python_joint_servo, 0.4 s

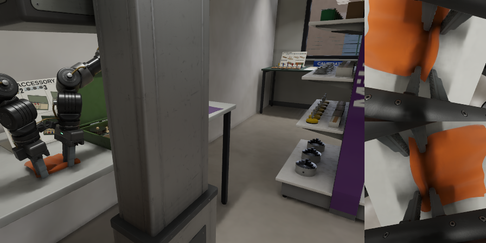R joints 55 11 -106 87 -53 -32 66, 383 -37 17, 5 16 -99, 100 2 5, 18. L joints 59 12 -114 90 -48 -31 71, 380 53 16, 6 -15 -99, -100 -2 -5, 19. Torso joints 945. Base. Camera -398 311 391, 58 -75 -30, -80 -61 -2
right.servo_j([0.964, 0.195, -1.856, 1.515, -0.923, -0.561, 1.145])
right.gripper.move(0.018)
left.servo_j([1.029, 0.206, -1.982, 1.565, -0.845, -0.537, 1.242])
left.gripper.move(0.019)
torso.move(0.945)
base.move(0.000, 0.000, 0.000)

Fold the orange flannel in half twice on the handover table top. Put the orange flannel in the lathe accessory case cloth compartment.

right.servo_j([0.967, 0.193, -1.854, 1.497, -0.918, -0.550, 1.132])
right.gripper.move(0.010)
left.servo_j([1.034, 0.207, -1.979, 1.548, -0.840, -0.513, 1.228])
left.gripper.move(0.009)
